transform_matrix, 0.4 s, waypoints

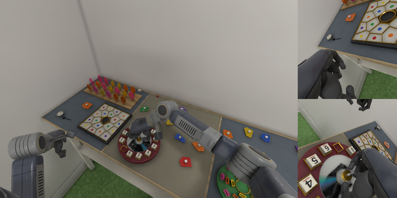R 482 96 815, -1 3 -100, -4 100 3, 18, tips 17 24 107, 17 70 108, 6 44 74, -9 40 66, -21 39 60. L 384 413 839, 0 0 -100, -86 -50 0, 25, tips 16 -19 106, 16 -75 107, 6 -44 74, -10 -40 66, -21 -39 60. Base. Camera 116 -13 1412, 74 12 -66, 14 -99 -2
right matrix: -0.999 -0.045 -0.009 0.482 -0.045 0.998 0.032 0.096 0.007 0.032 -0.999 0.815; gripper: 0.018; thumb: 0.017 0.024 0.107; index: 0.017 0.070 0.108; middle: 0.006 0.044 0.074; ring: -0.009 0.040 0.066; little: -0.021 0.039 0.060
left matrix: 0.502 -0.865 -0.002 0.384 -0.865 -0.502 -0.001 0.413 0.000 0.002 -1.000 0.839; gripper: 0.025; thumb: 0.016 -0.019 0.106; index: 0.016 -0.075 0.107; middle: 0.006 -0.044 0.074; ring: -0.010 -0.040 0.066; little: -0.021 -0.039 0.060
base: 0.000 0.000 0.000

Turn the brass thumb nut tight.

right matrix: -0.778 -0.628 -0.024 0.481 -0.628 0.777 0.033 0.099 -0.002 0.040 -0.999 0.817; gripper: 0.010; thumb: 0.017 0.028 0.106; index: 0.018 0.064 0.108
left matrix: 0.503 -0.865 -0.002 0.384 -0.865 -0.503 -0.002 0.413 0.001 0.002 -1.000 0.839; thumb: 0.016 -0.018 0.107; middle: 0.006 -0.044 0.075; ring: -0.010 -0.040 0.067
